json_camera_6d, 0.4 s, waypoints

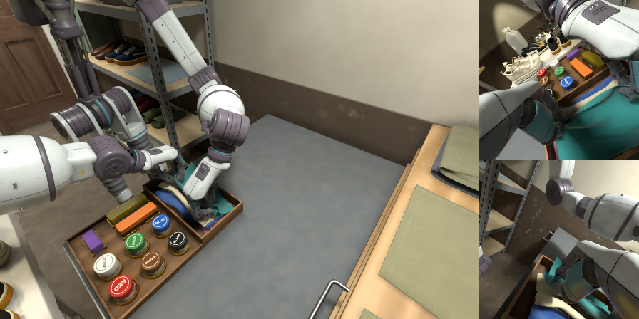R -222 58 776, 15 65 74, 65 -63 42, 0, tips 22 50 152, 31 67 154, 6 64 154. L -96 136 682, 10 71 70, 66 -57 49, 0, tips 22 -49 151, 31 -67 154, 6 -65 153. Base. Camera 606, -2 -77 -64
{"right": {"position": [-0.222, 0.058, 0.776], "rotation": [-0.743, -0.421, 0.521, 0.653, -0.628, 0.424], "gripper": 0.000, "thumb": [0.022, 0.050, 0.152], "index": [0.031, 0.067, 0.154], "middle": [0.006, 0.064, 0.154]}, "left": {"position": [-0.096, 0.136, 0.682], "rotation": [-0.745, -0.410, 0.527, 0.660, -0.573, 0.487], "gripper": 0.000, "thumb": [0.022, -0.049, 0.151], "index": [0.031, -0.067, 0.154], "middle": [0.006, -0.065, 0.153]}, "base": [0.000, 0.000, 0.000]}

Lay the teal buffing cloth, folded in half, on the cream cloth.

{"right": {"position": [-0.227, 0.061, 0.772], "rotation": [-0.743, -0.421, 0.521, 0.653, -0.628, 0.423], "gripper": 0.000, "thumb": [0.024, 0.067, 0.145], "index": [0.029, 0.053, 0.149], "middle": [0.006, 0.059, 0.151]}, "left": {"position": [-0.098, 0.138, 0.682], "rotation": [-0.744, -0.410, 0.527, 0.660, -0.573, 0.487], "gripper": 0.000, "thumb": [0.024, -0.065, 0.145], "index": [0.030, -0.054, 0.149], "middle": [0.006, -0.061, 0.151]}, "base": [0.000, 0.000, 0.000]}
